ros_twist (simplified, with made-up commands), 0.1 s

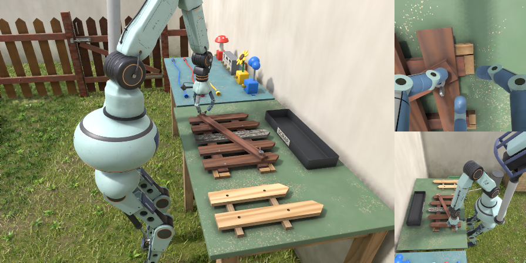R 309 197 74, 0 1 -100, 58 81 1, 47, tips 0 -28 145, 29 17 147, -29 17 147. Base. Camera 63 -1003 673, 16 84 -51, 98 -18 0

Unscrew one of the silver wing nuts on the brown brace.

twist: {linear: {x: 0.050, y: -0.076, z: -0.002}, angular: {x: 0.00, y: 0.00, z: 0.00}}
gripper: {position: 0.051}
thumb: {thumb_x: 0.000, thumb_y: -0.009, thumb_z: 0.000}
index: {index_x: 0.000, index_y: 0.000, index_z: 0.000}
middle: {middle_x: 0.000, middle_y: 0.000, middle_z: 0.000}
cmd_vel: {linear: {x: 0.000, y: 0.000}, angular: {z: 0.00}}
